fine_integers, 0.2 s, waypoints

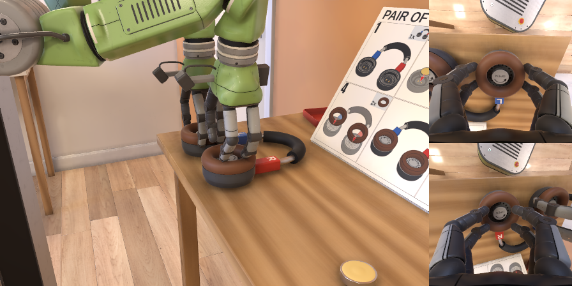R 420 -98 71, -9 22 -97, -36 90 24, 38, tips 19 -27 147, 18 27 147, -18 27 147, -18 -28 146. L 366 35 44, 0 1 -100, -38 93 1, 77, tips 18 47 147, 18 -47 146, -18 -48 146, -18 47 146. Base. Camera 426 -704 317, -5 93 -38, 100 4 -3
41968,-9781,7110,5745,-30181,-3706,3827,1853,-2689,14660,1842,2738,14655,-1842,2738,14655,-1842,-2827,14647,36569,3519,4373,6065,-30824,-108,7742,1847,4654,14668,1842,-4689,14643,-1842,-4778,14638,-1842,4716,14641,0,0,0

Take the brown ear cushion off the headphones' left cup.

41830,-9676,6491,5769,-30109,-3907,4534,1834,-3397,14764,1842,2773,14663,-1842,2773,14663,-1842,-3215,14732,36626,3573,4441,6077,-30885,173,3145,1843,2882,14553,1842,-1864,14336,-1842,-1948,14334,-1842,1816,14241,3,-17,-1
